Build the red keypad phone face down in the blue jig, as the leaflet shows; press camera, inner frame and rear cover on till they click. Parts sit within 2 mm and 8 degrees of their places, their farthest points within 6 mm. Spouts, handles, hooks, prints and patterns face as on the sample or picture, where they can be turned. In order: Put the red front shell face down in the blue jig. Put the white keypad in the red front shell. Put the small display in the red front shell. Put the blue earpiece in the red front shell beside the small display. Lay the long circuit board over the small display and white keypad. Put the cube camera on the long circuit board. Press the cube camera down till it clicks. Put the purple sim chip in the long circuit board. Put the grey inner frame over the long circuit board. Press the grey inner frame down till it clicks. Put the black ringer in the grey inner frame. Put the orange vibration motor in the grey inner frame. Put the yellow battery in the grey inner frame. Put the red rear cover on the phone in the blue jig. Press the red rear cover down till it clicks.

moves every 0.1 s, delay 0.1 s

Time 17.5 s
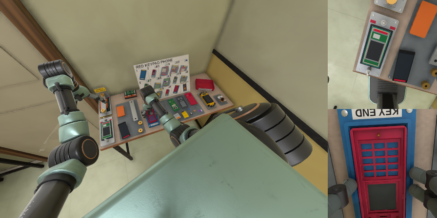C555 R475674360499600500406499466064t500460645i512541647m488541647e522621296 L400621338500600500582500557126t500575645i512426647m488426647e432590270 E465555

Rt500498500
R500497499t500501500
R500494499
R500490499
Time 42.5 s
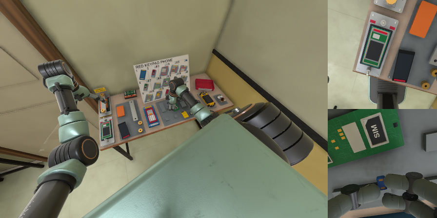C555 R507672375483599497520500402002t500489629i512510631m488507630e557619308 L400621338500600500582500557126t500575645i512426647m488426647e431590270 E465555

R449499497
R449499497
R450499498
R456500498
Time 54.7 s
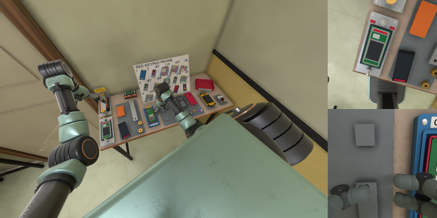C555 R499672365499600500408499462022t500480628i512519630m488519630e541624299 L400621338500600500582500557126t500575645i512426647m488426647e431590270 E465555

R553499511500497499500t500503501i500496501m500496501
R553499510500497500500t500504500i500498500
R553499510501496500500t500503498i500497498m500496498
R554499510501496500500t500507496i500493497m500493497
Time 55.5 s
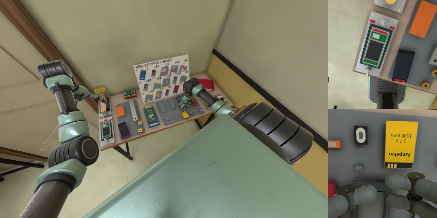C555 R544672375500600500412500453008t500486628i512511629m488511630e584610307 L400621338500600500582500557126t500575645i512426647m488426647e431590270 E465555

R550500509
R543500508501498500500
R531501505
R519502502500499500500
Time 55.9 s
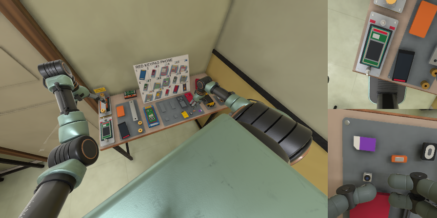C555 R564673380500600500413500450012t500485630i512514630m488514631e596598309 L400621338500600500582500557126t500575645i512426647m488426647e431590270 E465555

R509502500
R503501499
hold
hold
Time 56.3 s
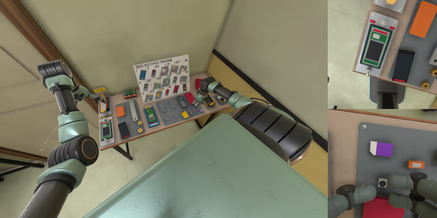C555 R568674380500600500414500450012t500485630i512514630m488514631e599595309 L400621338500600500582500557126t500575645i512426647m488426647e431590270 E465555

hold
hold
hold
R499498498
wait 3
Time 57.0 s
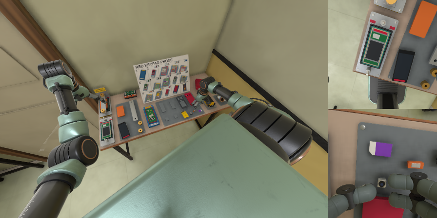C555 R567674380500600500413500450012t500485630i512514630m488514631e598596309 L400621338500600500582500557126t500575645i512426647m488426647e431590270 E465555

R500504499500502500500
R500510499500503500500
R499511498
R499508498
R500505498
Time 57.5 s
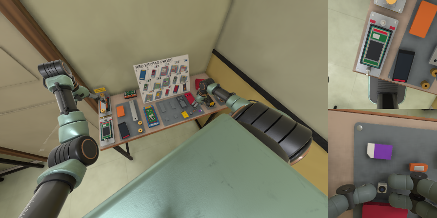C555 R567678380500600500412500452012t500485630i512514630m488514631e596598309 L400621338500600500582500557126t500575645i512426647m488426647e431590270 E465555

R500502499
R500500499
hold
hold
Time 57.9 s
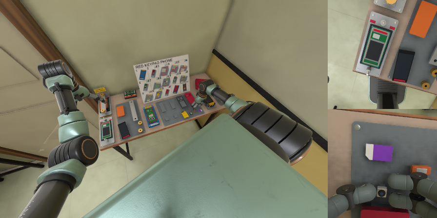C555 R567680380500600500412500452012t500485630i512514630m488514631e595600309 L400621338500600500582500557126t500575645i512426647m488426647e431590270 E465555

hold
Rt500506500i500495500m500495500
hold
Ri500495500m500495500
Rt500499500i500495500m500499500
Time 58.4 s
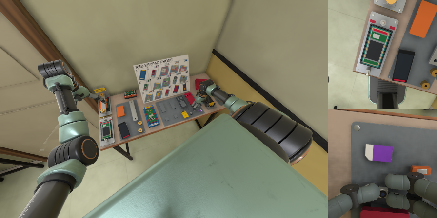C555 R567680380500600500412500452005t500489630i512510631m488511631e595600308 L400621338500600500582500557126t500575645i512426647m488426647e431590270 E465555

Rt500499499i500495500
Rt500501499i500500499m500498499
Rt500504498i500500499m500497498
hold
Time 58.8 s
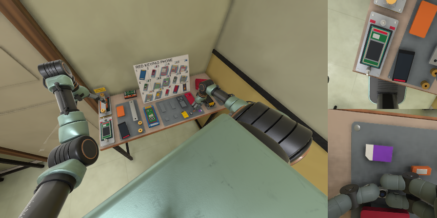C555 R567680380500600500412500452003t500488630i512507630m488511631e595600308 L400621338500600500582500557126t500575645i512426647m488426647e431590270 E465555

Rt500503498
Rm500496498
hold
hold
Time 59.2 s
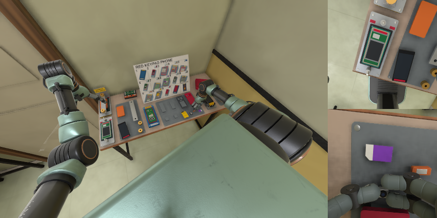C555 R567680380500600500412500452003t500489630i512507630m488511631e595600309 L400621338500600500582500557126t500575645i512426647m488426647e431590270 E465555

R500493499
R497488498
R485486497
R471488494
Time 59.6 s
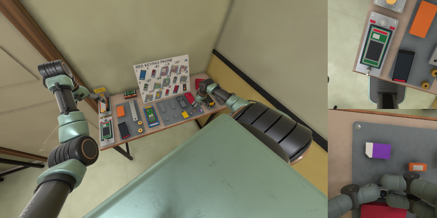C555 R566677380500600500412500452003t500489630i512507630m488511631e596598309 L400621338500600500582500557126t500575645i512426647m488426647e431590270 E465555

R457489493
R448491492500501500500
R445493491
R445494491
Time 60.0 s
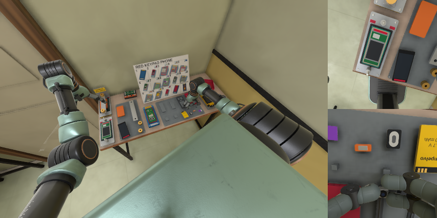C555 R547673378500600500412500453003t500489630i512507630m488511631e589605308 L400621338500600500582500557126t500575645i512426647m488426647e431590270 E465555

R446495491
R446496491
R445497491
R444497491
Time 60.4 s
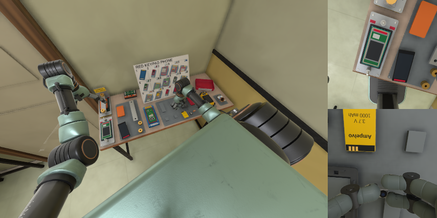C555 R525672374500600500412500453003t500489630i512507630m488511631e570616307 L400621338500600500582500557126t500575645i512426647m488426647e431590270 E465555

R444498491
R445498491
R446498491501501500500
R445498491
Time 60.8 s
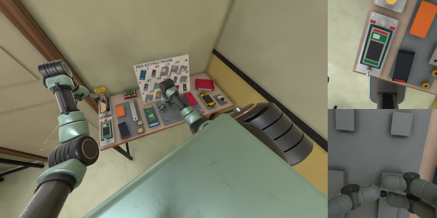C555 R501671371500600500412500453003t500489630i512507630m488511631e547622305 L400621338500600500582500557126t500575645i512426647m488426647e431590270 E465555

R446499491
R448500491
R454500492
R463500493
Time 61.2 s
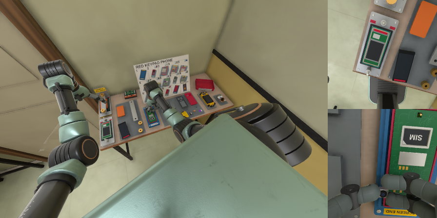C555 R479672368500600500411500454003t500489630i512507630m488511631e526620302 L400621338500600500582500557126t500575645i512426647m488426647e432590270 E465555

R477502496
R489503498
R496502498
hold
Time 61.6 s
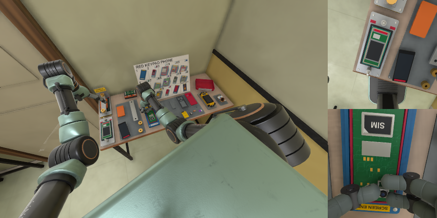C555 R470673367500600500411500454003t500489630i512507630m488511631e518617302 L400621338500600500582500557126t500575645i512426647m488426647e432590270 E465555

hold
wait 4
R501499500
hold
hold
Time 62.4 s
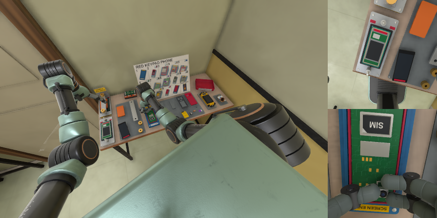C555 R470673367500600500411500454003t500489630i512507630m488511631e518617302 L400621338500600500582500557126t500575645i512426647m488426647e432590270 E465555

hold
R501502499
R501504498500499500500
R501505498
R500504499
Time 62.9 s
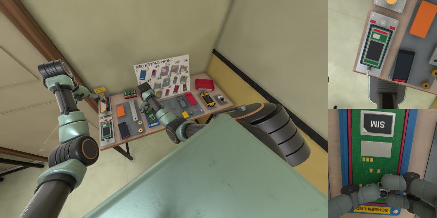C555 R470674367500600500412500453003t500489630i512507630m488511631e518617302 L400621338500600500582500557126t500575645i512426647m488426647e432590270 E465555

R500502499
R500501499
hold
hold
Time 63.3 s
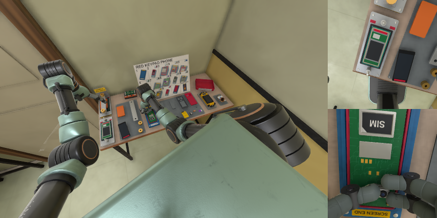C555 R470676367500600500412500453003t500489630i512507630m488511631e518617302 L400621338500600500582500557126t500575645i512426647m488426647e432590270 E465555

Rt500502499m500497499
Rt500501500m500499500
Rt500499500i500501500m500501500
Rt500498500i500503500m500502500
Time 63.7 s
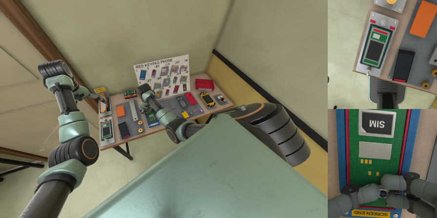C555 R470676367500600500412500453003t500489630i512507630m488511631e518617302 L400621338500600500582500557126t500575645i512426647m488426647e432590270 E465555

Rt500497500m500503500
Rt500498500
R500498499i500503500m500501500
R501496499m500499500
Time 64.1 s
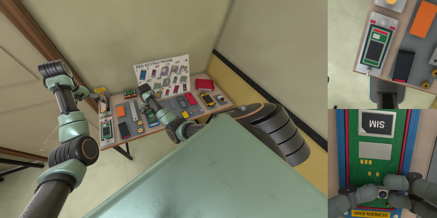C555 R470676367500600500412500453008t500486630i512510630m488513631e518617302 L400621338500600500582500557126t500575645i512426647m488426647e432590270 E465555

R501493499i500502501
R501491499
R500490499
R500492499i500501500
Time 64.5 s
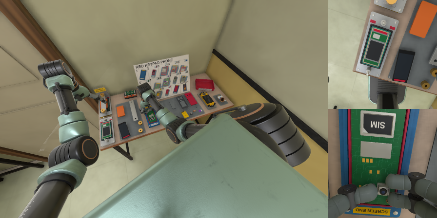C555 R470674367500600500412500453009t500486630i512512630m488513631e518617302 L400621338500600500582500557126t500575645i512426647m488426647e432590270 E465555

hold
hold
hold
R496500499498500503500
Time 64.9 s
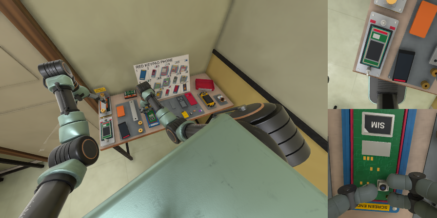C555 R470672367500600500412500453009t500486630i512513630m488513631e518617302 L400621338500600500582500557126t500575645i512426647m488426647e432590270 E465555

R492501499496500507500
R492501499496500508500
R494501499497500506500
R496504499498499503500
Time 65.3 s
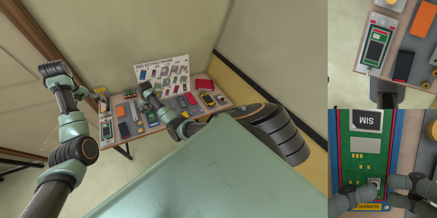C555 R467673367492600495412490453009t500486630i512513631m488513631e519616304 L400621338500600500582500557126t500575645i512426647m488426647e432590270 E465555

R498508499
R500510499
R501512498
R500515497
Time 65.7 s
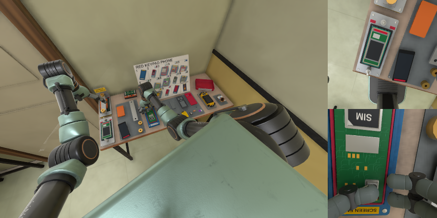C555 R466675367490599495413489453008t500488627i512513631m488513631e519616306 L400621338500600500582500557126t500575645i512426647m488426647e431590270 E465555

R500517497t500497504
R499516496t500496507
R499513496t500493510
R499507495t500492511
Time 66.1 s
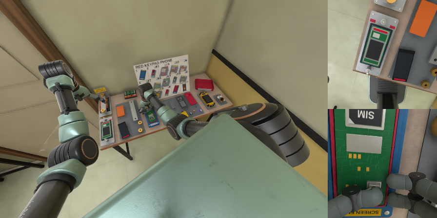C555 R466677369490599496413489453004t500492622i512513631m488513631e518616307 L400621339500600500582500557126t500575645i512426647m488426647e431590271 E465555

R499500496t500490512
R500495496t500490512
R501491497500500499500t500490510
R501489497503500495500t500491507
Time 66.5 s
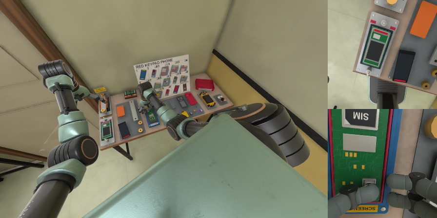C555 R466674367490599495413489453009t500487631i512513631m488513631e519616306 L400621338500600500582500557126t500575645i512426647m488426647e431589270 E465555

R501488497505500490500
R500490497504500492500t500500499
Rt500505495
Rt500506494
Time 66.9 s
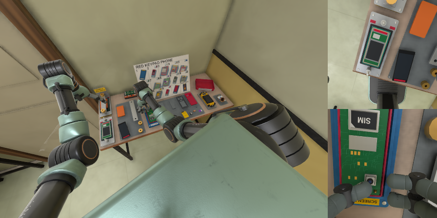C555 R466671367500600500412500452015t500480635i512513630m488513631e515615303 L400621338500600500582500557126t500575645i512426647m488426647e432590270 E465555

Rt500505496
R502499500500501500500t500498498i500504500m500504500
R511499500500504500500
R522499500500507500500
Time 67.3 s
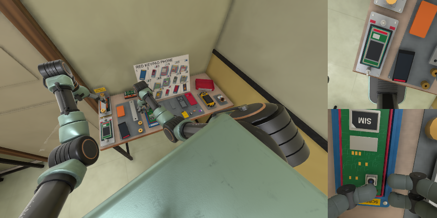C555 R467671367500600500412500453013t500484630i512514630m488514631e515615303 L400621338500600500582500557126t500575645i512426647m488426647e432590270 E465555

R536499500500512500500
R546499501500517501500
R552499502500521501500
R554499502500524500500
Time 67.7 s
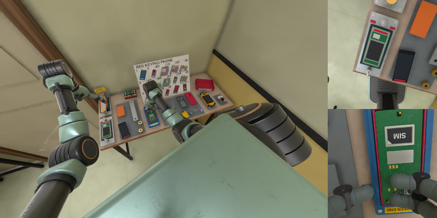C555 R483671367499600500404499472018t500482629i512517631m488516631e526620302 L400621338500600500582500557126t500575645i512426647m488426647e432590270 E465555

R555499502500526500500
R556500502500528500500
R555500502500529501500
R555500502500530501500
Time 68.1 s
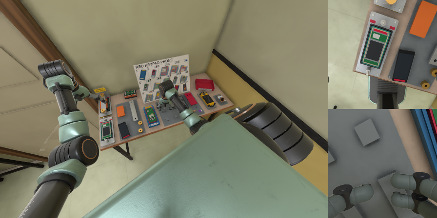C555 R506671369499600500401499510018t500482630i512517631m488516631e547623302 L400621338500600500582500557126t500575645i512426647m488426647e431590270 E465555

R555500501500530501500
R555500501500530500500
R554500502500529500500
R555500502500529501500
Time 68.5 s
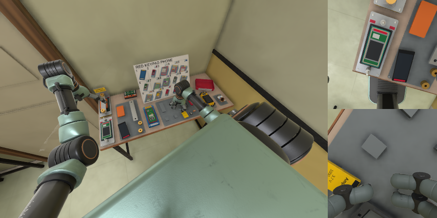C555 R528671370498600501414498551018t500482630i512517631m488516631e572618303 L400621338500600500582500557126t500575645i512426647m488426647e431590270 E465555

R555500502500528501500
R556501501500528500500
R555502501501526500500
R552502501501523500500
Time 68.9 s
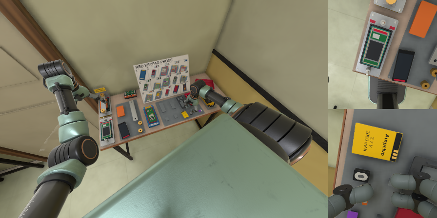C555 R552672371498600502441498581018t500482630i512517631m488516631e595602305 L400621338500600500582500557126t500575645i512426647m488426647e431590270 E465555

R547502501500519500500
R538503501500514500500
R525504500501509500500
R515505499501505500500
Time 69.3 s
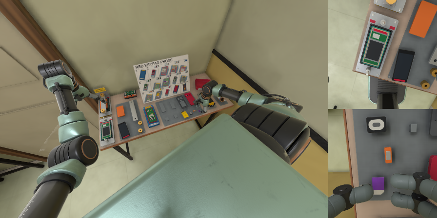C555 R570674372499600503464497593018t500482630i512517631m488516631e607585307 L400621338500600500582500557126t500575645i512426647m488426647e431590270 E465555

R506503499500502500500
hold
hold
R500498498
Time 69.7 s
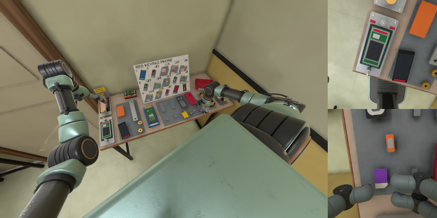C555 R572675372499600503466497594018t500482630i512517631m488516631e608584307 L400621338500600500582500557126t500575645i512426647m488426647e431590270 E465555

R500498498500501500500t500497500i500504500m500504500
R500498498500506500500t500495500i500506500m500506500
R500498498500513500500t500495500
R500498497500522500500
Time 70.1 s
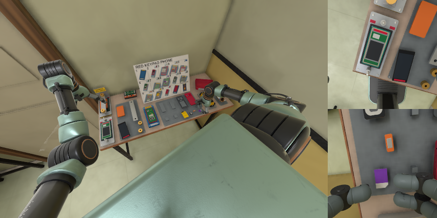C555 R572675372499600503472497596025t500479629i512521631m488520631e609583307 L400621338500600500582500557126t500575645i512426647m488426647e431590270 E465555

R500499497500529500500
R500499497500533500500
R500498498500535500500
R500498498500535500500
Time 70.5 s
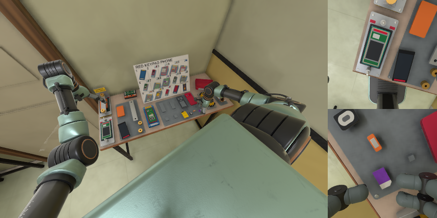C555 R572675372500600503514497599029t500477629i512523631m488522631e609584307 L400621338500600500582500557126t500575645i512426647m488426647e431590270 E465555

R500499498500535500500
R500499497500535500500
R501498497500535500500
R501498497500536500500
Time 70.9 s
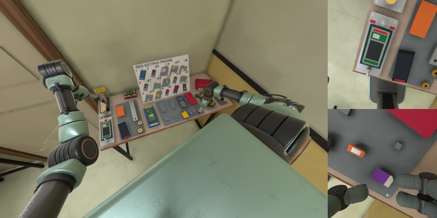C555 R572675371501600502561497579029t500477629i512523631m488522631e608584307 L400621338500600500582500557126t500575645i512426647m488426647e431590270 E465555

R501498497500534500500
R500499498500530500500
R500499498500525500500
R500498498500518500500
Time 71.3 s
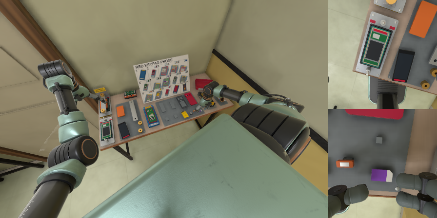C555 R573675371502600501590498543029t500477629i512523631m488522631e608585307 L400621338500600500582500557126t500575645i512426647m488426647e431590270 E465555

R500498498500512500500
hold
R500499498500502500500
hold
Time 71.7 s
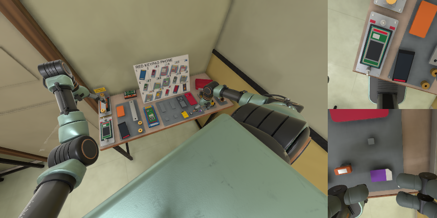C555 R573675371502600501596498529029t500477629i512523631m488522631e608585307 L400621338500600500582500557126t500575645i512426647m488426647e431590270 E465555

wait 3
R500498498
hold
R500498498
hold
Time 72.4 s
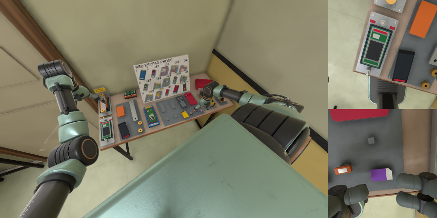C555 R573675370502600500596498529029t500477629i512523631m488522631e608585307 L400621338500600500582500557126t500575645i512426647m488426647e431590270 E465555

hold
R500504499
R500509499
R499510498
R500508498
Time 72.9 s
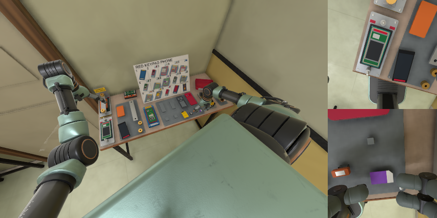C555 R573678370502600500596498529029t500477629i512523631m488522631e607588306 L400621338500600500582500557126t500575645i512426647m488426647e431590270 E465555

R500505498
R500502499
hold
R500499499
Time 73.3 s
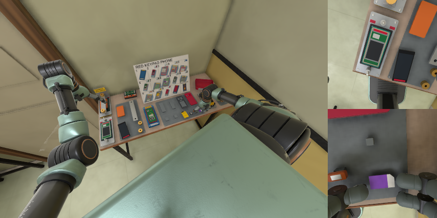C555 R573680370502600500596498529029t500477629i512523631m488522631e605591304 L400621338500600500582500557126t500575645i512426647m488426647e431590270 E465555

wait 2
Rt500506500i500496500m500495500
Rt500507500i500495500
Ri500495500m500494500
Rt500499500i500499500m500499500
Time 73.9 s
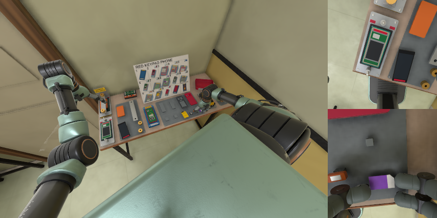C555 R573680370502600500596498529022t500481629i512520631m488519631e605591304 L400621338500600500582500557126t500575645i512426647m488426647e431590270 E465555

Rt500500499i500498499m500499499
Rm500500499
Rt500502499i500498499m500499499
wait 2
R500493499m500499500
